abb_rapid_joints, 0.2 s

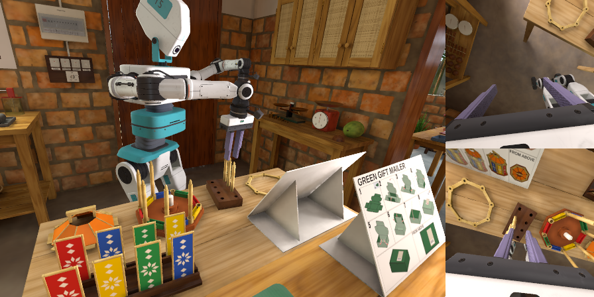R joints 96 27 -94 74 -79 93 72, 527 -146 208, -10 4 -99, -41 -91 1, 34. L joints -15 109 30 117 -68 93 -145, 350 375 300, 0 0 -100, 0 -100 0, 128. Torso joints 369. Base. Camera 837 -899 538, -39 85 -35, 90 44 6
T_ROB_R: MoveAbsJ [95.7,26.7,-93.6,74.0,-79.0,92.9,71.7], vmax, fine, tool0;
T_ROB_R: g_MoveTo 33.6;
T_ROB_L: MoveAbsJ [-15.1,108.5,29.7,117.4,-67.9,93.5,-144.7], vmax, fine, tool0;
T_ROB_L: g_MoveTo 128.0;
Set_torso [369.4];
Set_base [0.0,0.0,0.0];

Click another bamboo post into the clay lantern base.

T_ROB_R: MoveAbsJ [95.2,24.0,-93.3,71.8,-78.8,92.3,73.7], vmax, fine, tool0;
Set_base [-0.1,0.0,0.0];
